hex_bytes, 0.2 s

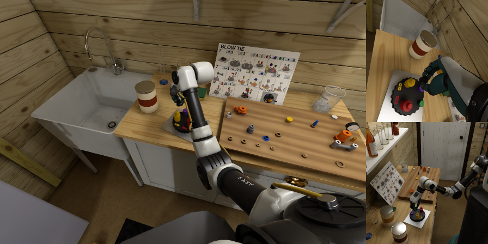R -19 488 562, 1 100 6, -66 -4 75, 15, tips 16 31 124, 24 61 125, 7 59 125, -10 43 56, -22 42 51. Base. Head -21 48. Camera 1548, 0 75 67, 100 0 0

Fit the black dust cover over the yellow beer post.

84B81A848800800800FFB800800800800800800800800800800800800800800800800800800800800
